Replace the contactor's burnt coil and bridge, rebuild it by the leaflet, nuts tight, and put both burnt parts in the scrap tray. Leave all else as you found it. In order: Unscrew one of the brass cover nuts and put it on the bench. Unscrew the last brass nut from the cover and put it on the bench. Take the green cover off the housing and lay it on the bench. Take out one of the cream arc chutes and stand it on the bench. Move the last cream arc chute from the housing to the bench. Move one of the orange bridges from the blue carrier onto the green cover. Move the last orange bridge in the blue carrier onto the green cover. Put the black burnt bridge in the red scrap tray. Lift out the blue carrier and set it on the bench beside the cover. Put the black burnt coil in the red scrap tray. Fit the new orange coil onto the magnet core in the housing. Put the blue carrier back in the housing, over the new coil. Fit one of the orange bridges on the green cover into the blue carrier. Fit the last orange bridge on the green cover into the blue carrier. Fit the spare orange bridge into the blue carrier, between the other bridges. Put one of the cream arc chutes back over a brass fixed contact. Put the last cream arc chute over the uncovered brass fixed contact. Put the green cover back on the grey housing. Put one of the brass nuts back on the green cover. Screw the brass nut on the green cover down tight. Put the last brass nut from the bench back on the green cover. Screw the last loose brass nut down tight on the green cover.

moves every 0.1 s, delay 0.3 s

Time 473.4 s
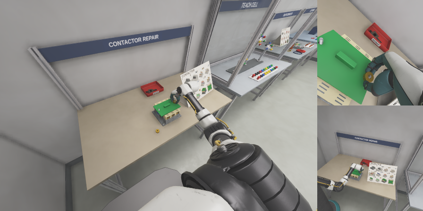C546 R532650403500600500446500584021t515530624i524565625m506566625r490540561l479540555e565611307 E468546

R500498498500558499500
R500498498500558499500
R500498498499559499500r500501499l500501499
R499498498499558499500
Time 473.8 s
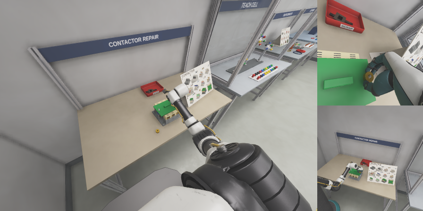C546 R531650403499600500517500599021t515530624i524565625m506566625r490541558l479541553e553619303 E468546

R499498498499556499500
R499498498499549499500t499511497m500493498r499501499
R499498497499543499500
R499498497499536500500t499509498i499494499m500495499r500501499
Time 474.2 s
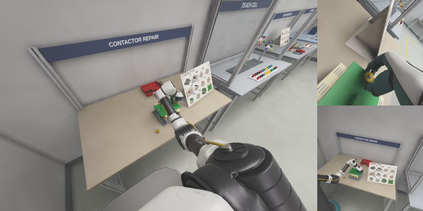C546 R532650403499600501582500557021t516529624i524565625m506565625r490542557l478542551e532617309 E468546

R499498497499522500500t500508498i499495499
Rt500510498i499494499m500494498
R499498496t501511497
R499498496500500500500t501512497i499494498m500493497
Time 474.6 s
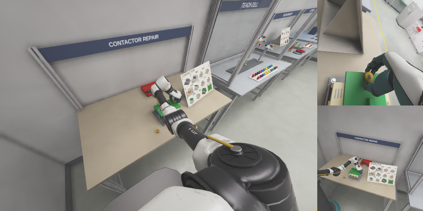C546 R532650404500600501600500504021t515529624i524564625m506566625r490543556l478542551e519603320 E468546

hold
Rt501511497
Rt500505499i499497499m500497499
R499498497499498500500t500499500i500500501m500501500
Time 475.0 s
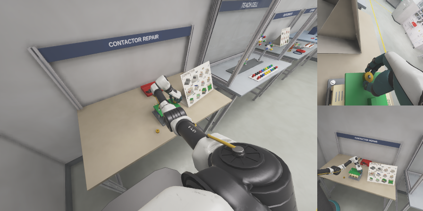C546 R532650403500600501600500500021t515529624i524564625m506565625r490543556l478542551e517601322 E468546

R499498497499487500500t500498500i500502500m500503500
R499498497500472500500t500497500i500503500m500503500
R500498497500462500500
R500498498500454500500
R500498498500447500500
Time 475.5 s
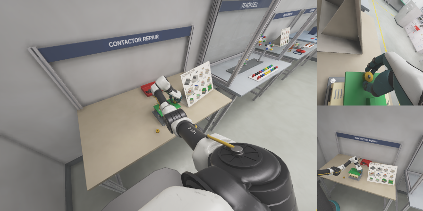C546 R532650403501600500599499511025t515527624i525567626m506568625r490543556l478542551e518602321 E468546

R500499498500441500500i500501500r500498503l500500502
R500498498500440500500r500497503l500500503
R500498499500440501500
R500498499500440501500i499500500r500500502
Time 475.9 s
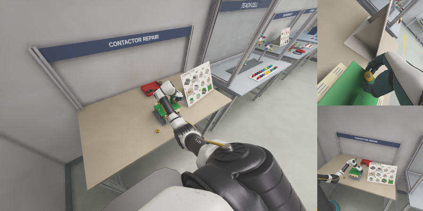C546 R532650403501600500571500570028t515525624i524569626m506569625r490543556l478542551e530617310 E468546

R500498499500442501500l500499501
R500498499500446501500r500500502
R500498499500450501500r500500502l500499501
R500498499500452501500
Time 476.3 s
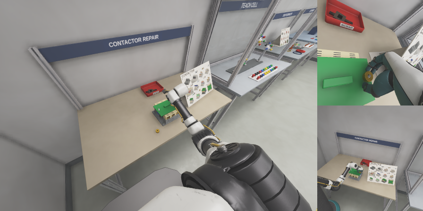C546 R532650403501600500496500600029t515525624i524569626m506569625r490540559l478542554e552619304 E468546

R500498499499454501500i501500500
R500498500499455501500l501500501
R500498500499457501500
R499498500500459501500l501499501
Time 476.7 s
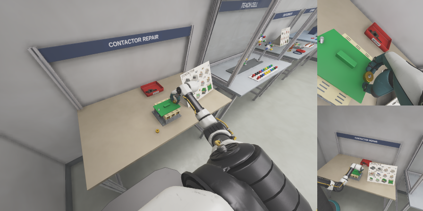C546 R532650403502600501433501574029t515525624i523569626m506569625r490540561l478541555e564611307 E468546

R498498499500471501500
hold
R500497497500497500500r500500501l500500501
Ri499500500r500500502
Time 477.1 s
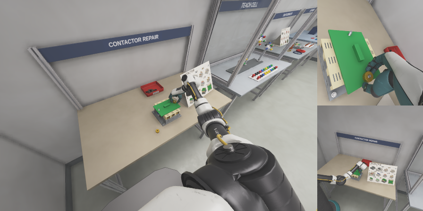C546 R532650404500600500403500526029t515525624i524569626m506569625r490540562l479540556e558602319 E468546

Rl500500502
Rr500500502
Rt500503500i500495500m500496500r500500503l500499502
R499498499500501500500t500504500i500494500m500495500
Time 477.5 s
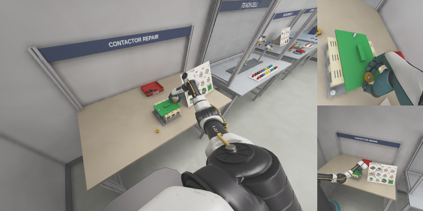C546 R532649403500600500402500520029t515525624i524569626m506569625r490540563l479540557e555599322 E468546

R499498498500503500500t500504500m500495500
R500498498500508500500t500501500m500499500
R500498498500514499500t500507498i500496498m500497498r500500498l501500499
R501498498500526499500t501514496i499493498m500494497r500500497l501500497
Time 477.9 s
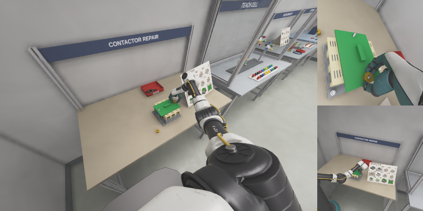C546 R532650403500600500402500521023t515527624i524565626m506566626r490540566l478539559e555599322 E468546

R500498498501537500500t502516495i499492497m500492496
R500498497501544500500r500500497l501500497
R499498497501546501500t502515496i498491497m499491497r500500497
R499498498500546500500t503514496l501500498
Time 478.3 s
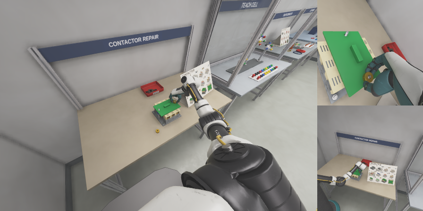C546 R532650403501600499411501546020t515529624i524564625m506565625r490540564l479539558e559603317 E468546

R499498498500548500500r500500497l500500498
R499498498500552500500
R499498498500556500500r500500497l500501498
R499498498500557499500
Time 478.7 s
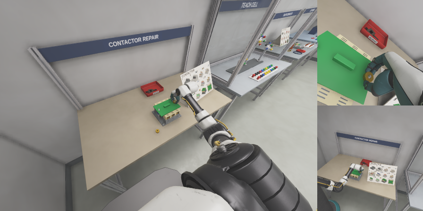C546 R532650403500600500455500589020t515530624i524564625m506565625r491540561l480539555e564612306 E468546

R499498498500558499500
R499498498500558499500m500492497r499501499l500501499
R499498498499558499500
R499498498499557499500
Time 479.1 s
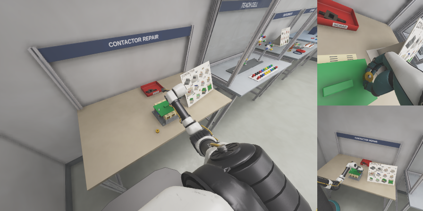C546 R532650403499600500529500596020t516530624i524565625m506565625r491540558l479540553e549620303 E468546

R499498498499552499500t500515496r500501499l500501499
R499498498499545499500
R499498498499540499500
R499498497499528500500r500502499
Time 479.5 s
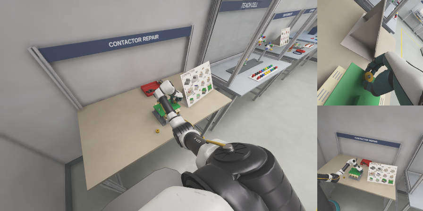C546 R532650404499600501588500547020t516530624i524564625m506565625r490541557l479541552e529616311 E468546

R499498497500513500500
R499498497500503500500
hold
hold
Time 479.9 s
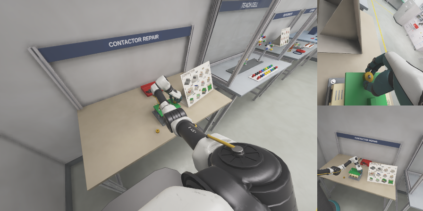C546 R532650404500600500600500502020t515530624i524564625m506565625r490542556l478542551e518602322 E468546

R499498497500499500500t501510497i499494498m500495498
R499498497500495500500t500502500i500499500m500499500
R499498497499482500500t500498500i500501500m500501500
R500498497499468500500t500496500i500503500m500503500
R500498497500458500500
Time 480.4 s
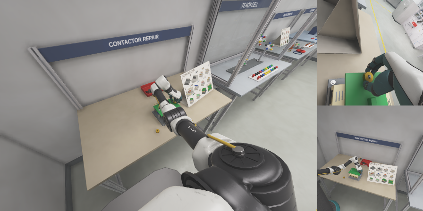C546 R532650404500600501600500501020t515530624i524564625m506565625r490543556l478542551e517601322 E468546

R500498498501450500500
R500498498500445500500
R500498498500441500500
R500498498500440500500
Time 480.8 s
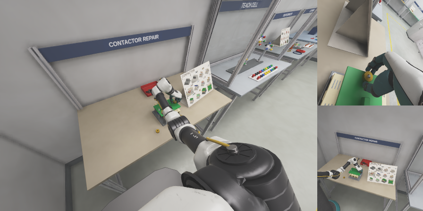C546 R532650403500600500593500537027t515526624i524568625m506568625r490543556l478542551e524612315 E468546

R500498498501440501500
R500498499500440501500
R500498499500443501500
R500498499500447501500
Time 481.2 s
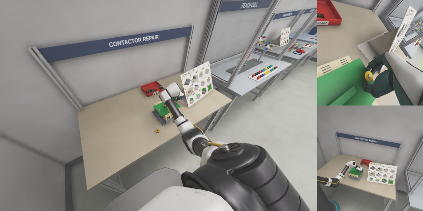C546 R532650403501600499539500592028t515526624i524568625m506568625r490543556l478542551e543620305 E468546

R500498499500451501500
R500498499500453501500
R500498500500455501500
R500498500499456501500
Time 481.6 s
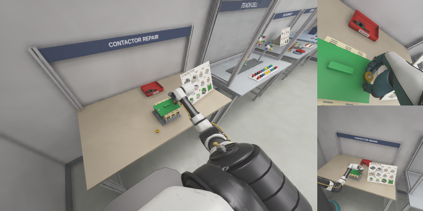C546 R532650403501600500462501593028t515526624i524568625m506569625r490543556l478542551e562615305 E468546

R500498500499457501500
R499497499500463501500
R498497498500477500500
Rr500499502l500499502
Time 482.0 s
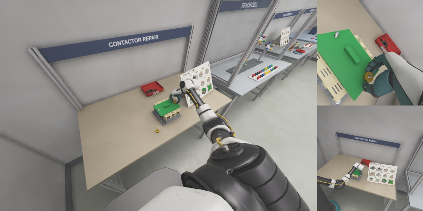C546 R532650403501600500415501553028t515526624i524568625m506569625r490543556l478542551e562606314 E468546

Rt500499500i500501500r500498506l500498505
hold
Rr500499504l501499504
Rr500499503l501500503
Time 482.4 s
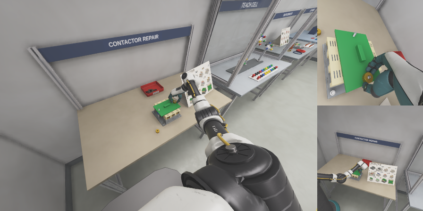C546 R532650403500600500402500520028t515525624i524568625m506569625r490543556l478541551e554599322 E468546

Rt500504500i500496500m500495500r500499504l501500504
R500498498500501500500
R500498498501504500500i500495500m500495500
R500498498501511500500t500501500i499500500m500499500
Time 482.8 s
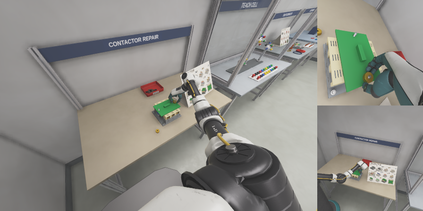C546 R532650403501600500402501520029t515525624i524569625m506569625r490541563l479539557e554599322 E468546

R501498498500519500500t500507498i499498499m500496498r500500499l500500499
R501498498500531500500t501514496i499495498m500493497r500500497l500500497
R500498498500540500500t502516496i499493498m500491496
R499498497501545501500i499491498r500500497l501500497
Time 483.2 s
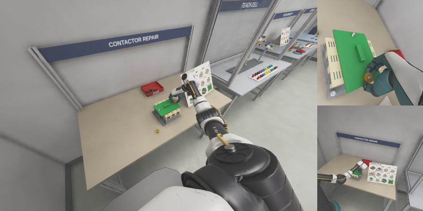C546 R532650403501600501404500527023t515527624i524565625m506566626r490540566l479539560e557601320 E468546

R499498497501546501500m500490496r500500497
R499498498500547500500r500500497l501500498
R499498498500550500500r500500497l500500498
R499498498500554500500
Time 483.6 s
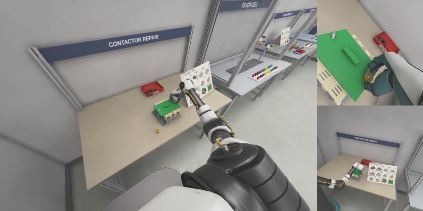C546 R532650403501600500428500569020t514530624i524565625m506566625r490540563l479539557e565609310 E468546

R499498498500556499500t506513496i498493498r500501497l500500498
R500498498500558499500
R500499498500559499500
R500499498499558499500t509514496r499501499l500501499
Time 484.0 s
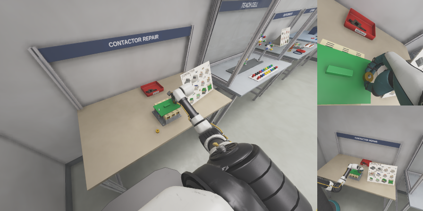C546 R532650403499600500488500599019t512530624i524564625m507566625r491540559l479539554e558618303 E468546

R497498498499559500500t510514496i498491497m499493497l500501499
R497498499499557500500
R496498500500550499500t510514496m500496499r500502499l500501499
R496498500500543499500
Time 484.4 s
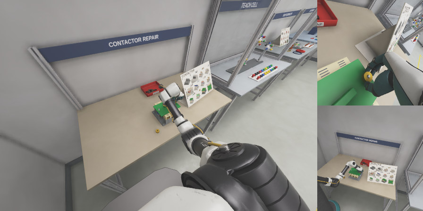C546 R532650403499600501562500579019t512530624i524565625m506563624r491541557l479540553e537620307 E468546

R496498501500536500500t513514496m500499500l500501499
R498498501499523500500
Rt512514496i498490497m500495498
hold
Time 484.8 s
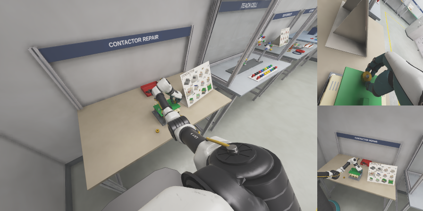C546 R532650403500600501598500521017t511531623i524565625m506561624r490543556l478541551e521608318 E468546

hold
Rt510510498i499493498m500496499
Rt503503500i500498500m500499500
Rt500499500i500501500m500501500
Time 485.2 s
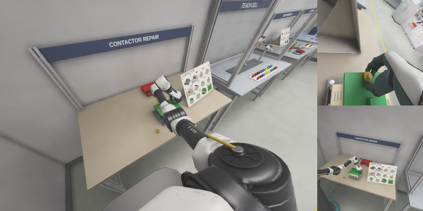C546 R532650404501600501600499501019t510530623i524565625m506563624r490543556l478542551e518601323 E468546

Rt500497500i500504500m500503500
Rt500495500i500506500m500506500
Rt503493500i499507500m500508500r500499502l500499501
Rt504494500i499503500r500498506l501498505
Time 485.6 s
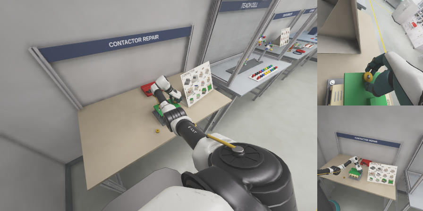C546 R532650404501600501600499501022t510528624i524566625m506565625r490543556l478542551e518601323 E468546

Rt504496500m500503500r500499505l500499504
Rt502499500r500499503l500499503
Rr500498503l501499504
R499496498r500498503l501499504
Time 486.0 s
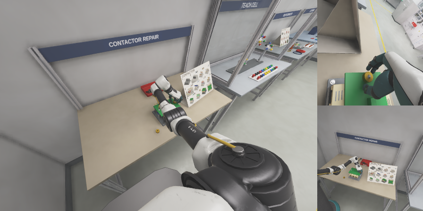C546 R532650403500600500600500501036t513521624i523572625m506573625r490541560l478540554e518601322 E468546

R499491498r500499503
R500486498500499500500
R500486498500494500500r500501501
R500488498500489500500r500501501
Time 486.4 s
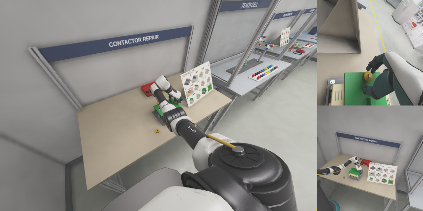C546 R532649403500600500600500501037t514521624i523572625m506573625r490539564l479539559e517601323 E468546

R500491498500486500500
R501491499500484500500
R501491499500482500500
R500491499500482500500
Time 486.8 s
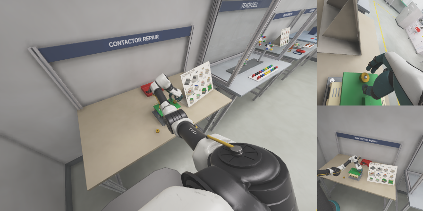C546 R531645403500600500599500511037t514521624i523572625m506573625r490540565l479539559e519603321 E468546

R500491498501482500500
R499491498501482500500
R500491498500483500500
R500491499500484500500
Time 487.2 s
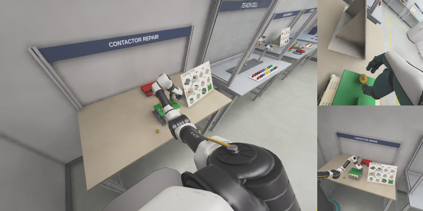C546 R532642403500600500594500534037t514521624i523572625m506573625r490540566l479539559e523609317 E468546

R500494499500490500500
hold
hold
R495498492500493500500i500501500
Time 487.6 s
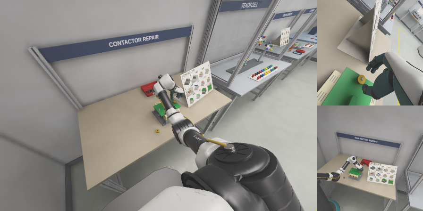C546 R532639403500600500584500555037t514521624i523572625m506573625r490540566l479539559e528613314 E468546

R490498485500486500500
R488499479500481500500
R487499479500480500500i500501500
R487499479500480500500
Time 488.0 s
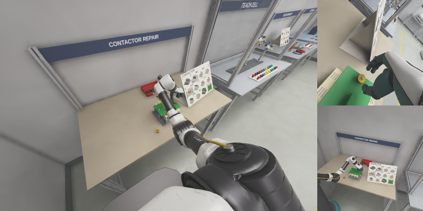C546 R531639402500600500579500561037t514521624i523572625m506573625r490540566l479539559e529614312 E468546

R487499480500480500500
R487499480500480500500t501500501m500501501
R487498480500480500500
R487498480500480500500
